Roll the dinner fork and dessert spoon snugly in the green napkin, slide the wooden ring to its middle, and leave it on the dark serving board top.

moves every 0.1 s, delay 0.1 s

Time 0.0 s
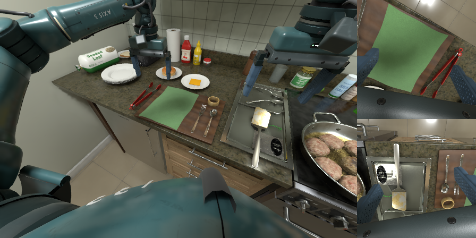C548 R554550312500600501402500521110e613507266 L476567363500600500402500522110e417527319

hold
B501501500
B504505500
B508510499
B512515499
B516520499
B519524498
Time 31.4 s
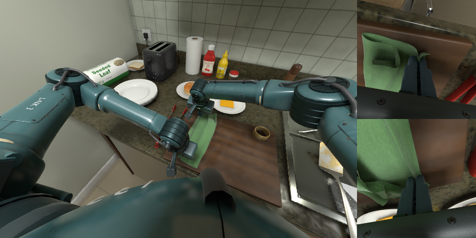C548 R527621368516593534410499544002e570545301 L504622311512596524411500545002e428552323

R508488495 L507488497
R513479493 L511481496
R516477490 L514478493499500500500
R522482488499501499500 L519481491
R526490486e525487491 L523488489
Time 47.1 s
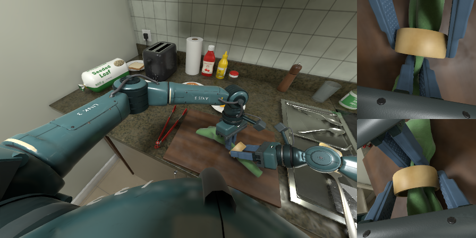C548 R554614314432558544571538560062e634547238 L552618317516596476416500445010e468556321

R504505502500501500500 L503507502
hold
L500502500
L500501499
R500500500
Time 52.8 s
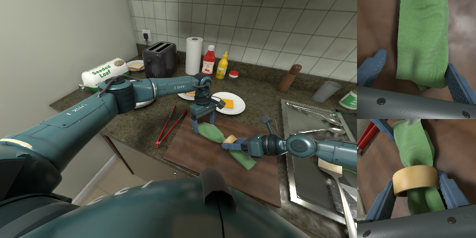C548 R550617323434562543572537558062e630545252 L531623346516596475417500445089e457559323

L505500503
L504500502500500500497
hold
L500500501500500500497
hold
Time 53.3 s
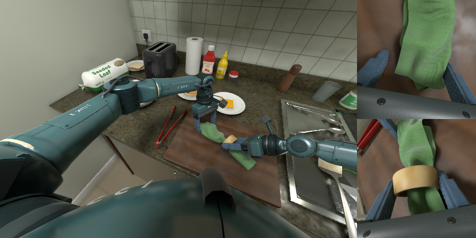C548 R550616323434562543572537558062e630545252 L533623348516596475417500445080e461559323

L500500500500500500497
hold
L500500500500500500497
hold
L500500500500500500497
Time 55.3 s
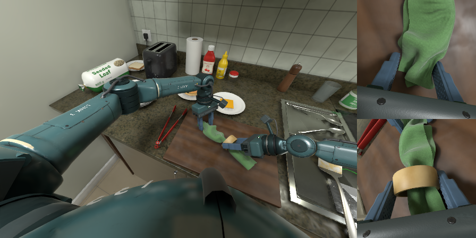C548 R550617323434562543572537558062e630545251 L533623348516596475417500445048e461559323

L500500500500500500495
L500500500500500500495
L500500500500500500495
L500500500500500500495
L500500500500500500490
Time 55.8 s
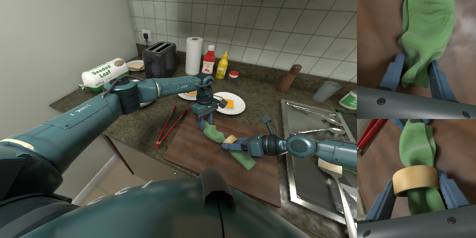C548 R550617323434562543572537558062e630545252 L533623348516596475417500445036e461559323

L500500500500500500490
L500500500500500500490
L500500500500500500490
L500500500500500500491
L500500500500500500492
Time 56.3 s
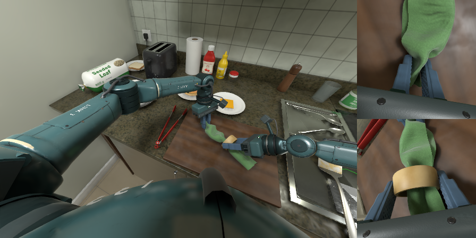C548 R550617323434562543572537558062e630545252 L533623348516596475417500445009e461559323

L500501500500500500495
hold
L499501500
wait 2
R497500504 L500501501500500500490
R494500509 L500500502
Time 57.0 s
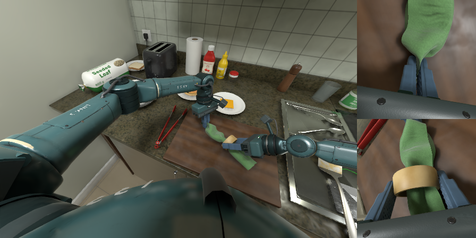C548 R550617323434562543572537558062e630545252 L533622348516596475417500445004e460559323

R493499512
R493499512 L500500501
R493499511 L500500501
R494500510 L499500502
R496500506500500500500
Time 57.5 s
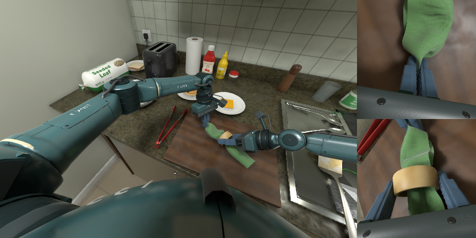C548 R546616329434562543572537558062e627545259 L533622349516596475417500445004e461559323

L500500500
hold
hold
R500499500500500500522 L500500500500500500532
hold
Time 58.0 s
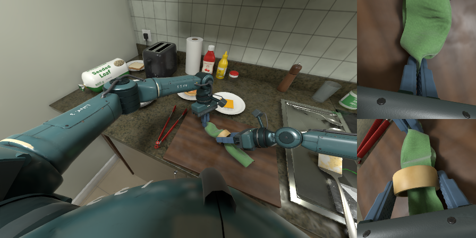C548 R545616330434562543572537558062e626545260 L533622349516596475417500445008e461558323

hold
hold
hold
hold
hold
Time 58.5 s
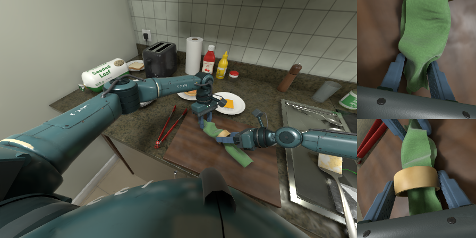C548 R545616330434562543572537558069e627545260 L533622349516596475417500445036e461558323

hold
hold
hold
hold
hold
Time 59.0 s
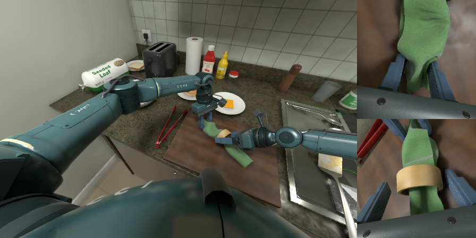C548 R545616330434562543572537558084e627545260 L533622349516596475417500445036e461558323

R501499500 L500498500
R504494497 L499492502
R509486495502499501500 L497484503
R514477492503499502500 L496475504
R519471488504499503500 L495468505
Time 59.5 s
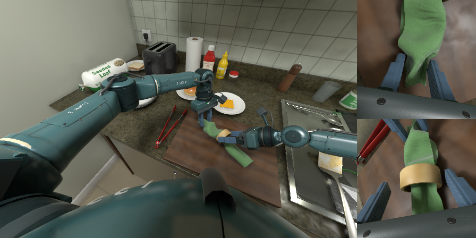C548 R549611328433560543571537559084e630545253 L531616350516596475417500445036e459555323

R523466487505499504500 L493464505500502500500
R525466486505498505500 L490462503500504500500
R526466486505497505500 L487460502500505500500
R525467486505498505500 L486460500500506500500
R519474489505498504500 L489469500500505501500
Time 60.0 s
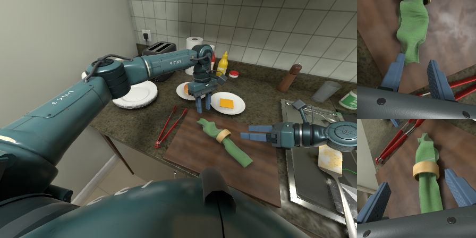C548 R562592321427550546566537565084e635545230 L526595351514596475413500451036e454545325

R512484493 L494480500499503500500
R506493498501500501500 L497491501499502500500
R502498500
hold
hold
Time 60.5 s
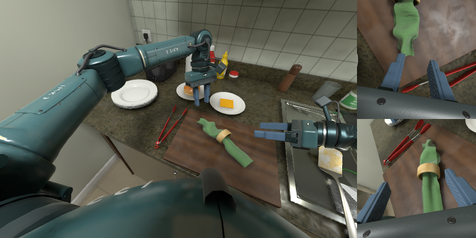C548 R566588319425547547565536567084e635545225 L524590351513596474411500454036e453542325

hold
R500500500
L500501499
hold
hold
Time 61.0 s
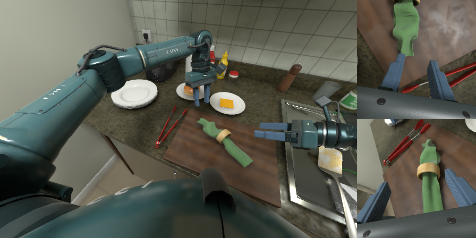C548 R566588319425547547565536567084e635545225 L524590351513596474411500454036e453542325

hold
hold
hold
hold
hold
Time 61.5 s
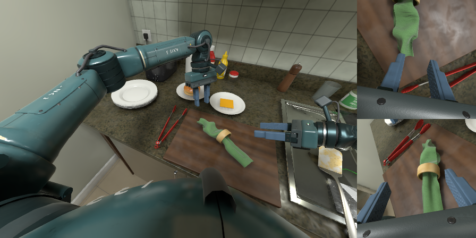C548 R566588319425547547565536567084e635545225 L524590351513596474411500454036e453543325

hold
hold
hold
hold
hold
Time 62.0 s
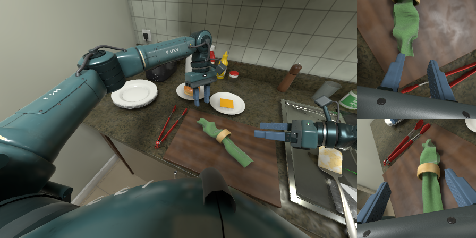C548 R566588319425547547565536567084e635545225 L524590351513596474411500454036e453543325

done
